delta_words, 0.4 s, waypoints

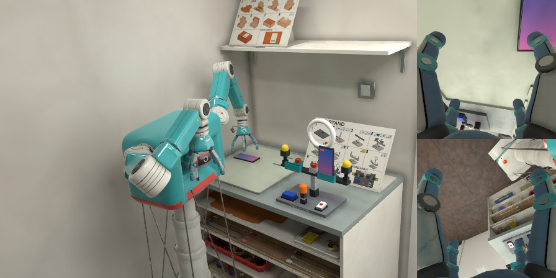R -78 574 1295, 0 100 0, 53 0 85, 126, tips 0 -73 123, 72 0 123, 0 72 123, -72 0 123. L 109 857 2154, -1 95 -31, 9 30 95, 124, tips 0 69 123, 69 0 123, 0 -69 123, -69 0 123. Base. Camera 961, -4 34 94, 99 11 0

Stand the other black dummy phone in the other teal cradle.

R right 0 L right 7 down 67 away 95 tipaway 17 ccw 7 open 1t500500500i501500500m500500500r499500500 B500500500
